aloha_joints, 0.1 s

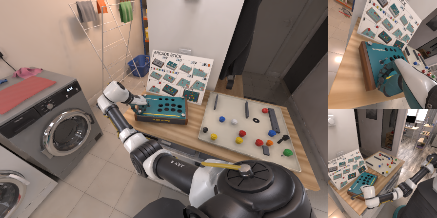R joints 46 -6 62 -42 -102 80, 583 -287 76, 0 0 -100, 6 -100 0, 13, tips 15 33 124, 24 60 125, 6 61 124, -10 42 56, -22 42 51. Torso joints 364. Base. Head -38 42. Camera 72 -55 610, 57 -45 -69, -61 -79 2
[0.802, -0.099, 1.076, -0.739, -1.787, 1.389, 0.13, 0.015, 0.033, 0.124, 0.024, 0.060, 0.125, 0.006, 0.061, 0.124, -0.010, 0.042, 0.056, -0.022, 0.042, 0.051, 0.364, 0.000, 0.000, 0.000, -0.662, 0.733]

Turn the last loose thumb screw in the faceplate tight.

[0.800, -0.099, 1.084, -0.738, -1.788, 1.376, 0.00, 0.017, 0.043, 0.121, 0.023, 0.054, 0.123, 0.006, 0.056, 0.123, -0.010, 0.042, 0.056, -0.022, 0.042, 0.051, 0.364, 0.000, 0.000, 0.000, -0.661, 0.733]
